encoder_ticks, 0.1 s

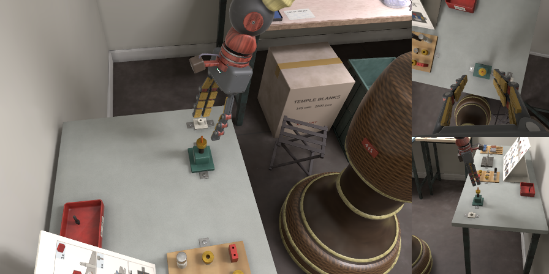R joints 13 19 29 90 12 27 153, 667 -119 164, 26 4 -96, 7 -100 -2, 70. Torso joints 254. Camera 869 345 748, -24 -57 -79, -94 34 4
2196,2266,2376,3076,2184,2360,3790,70,254

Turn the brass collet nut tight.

2218,2190,2431,3129,2408,2267,3539,72,257
